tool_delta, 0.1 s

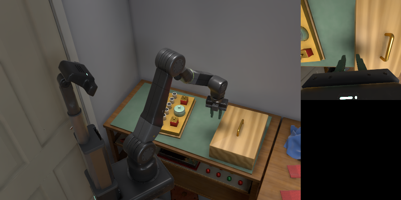R 252 1261 1250, -1 100 1, 92 1 -38, 32. Base. Camera 1445, -6 66 75, 100 9 0

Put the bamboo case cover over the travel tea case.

R503556499499500504500 B500500500
